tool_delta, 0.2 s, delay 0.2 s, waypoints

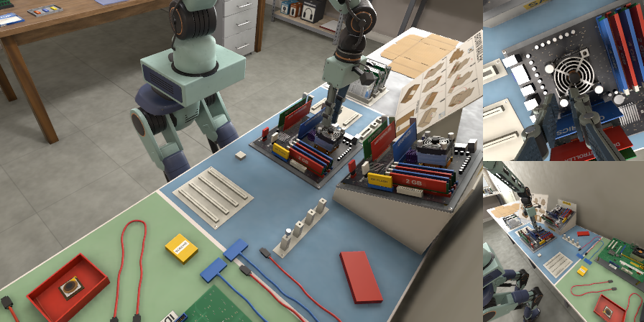R 282 533 759, 0 100 0, -76 0 -65, 18. Base. Camera 630, 3 69 73, 100 -5 0

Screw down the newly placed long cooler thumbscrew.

R500500499500500457482 B500500500
